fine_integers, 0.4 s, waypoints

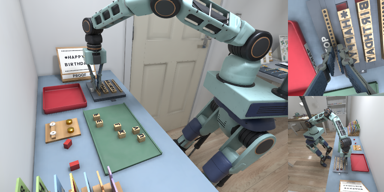R 608 -237 47, 0 -1 -100, -96 -29 1, 9. Base. Camera 546 546 427, -21 -85 -48, -98 19 9
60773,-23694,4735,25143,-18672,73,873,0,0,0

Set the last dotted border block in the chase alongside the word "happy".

60779,-23721,4219,25118,-18808,-38,0,-2,21,0
